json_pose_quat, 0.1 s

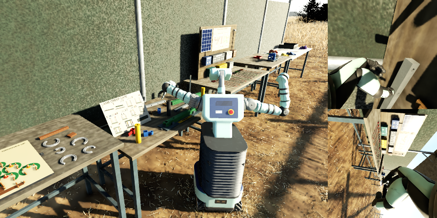R 369 -585 311, 37 -69 -62, 93 31 21, 15, tips 14 21 90, 14 59 92, 5 36 62. L 635 561 68, -33 37 -87, -74 -67 -1, 41, tips 13 -13 105, 20 -67 105, 6 -66 105. Base. Camera -1490 381 883, 91 6 -41, 6 -100 -2
{"right": {"position": [0.369, -0.585, 0.311], "rotation": [0.399, 0.561, 0.705, -0.171], "gripper": 0.015, "thumb": [0.014, 0.021, 0.090], "index": [0.014, 0.059, 0.092], "middle": [0.005, 0.036, 0.062]}, "left": {"position": [0.635, 0.561, 0.068], "rotation": [0.107, -0.884, 0.391, 0.233], "gripper": 0.041, "thumb": [0.013, -0.013, 0.105], "index": [0.020, -0.067, 0.105], "middle": [0.006, -0.066, 0.105]}, "base": [0.000, 0.000, 0.000]}

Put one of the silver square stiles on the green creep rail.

{"right": {"position": [0.368, -0.584, 0.312], "rotation": [0.400, 0.560, 0.705, -0.172], "thumb": [0.014, 0.020, 0.090]}, "left": {"position": [0.612, 0.593, 0.068], "rotation": [0.082, -0.895, 0.400, 0.177], "gripper": 0.042, "thumb": [0.013, -0.012, 0.105], "index": [0.020, -0.066, 0.105], "middle": [0.006, -0.067, 0.105]}, "base": [0.000, 0.000, -0.001]}
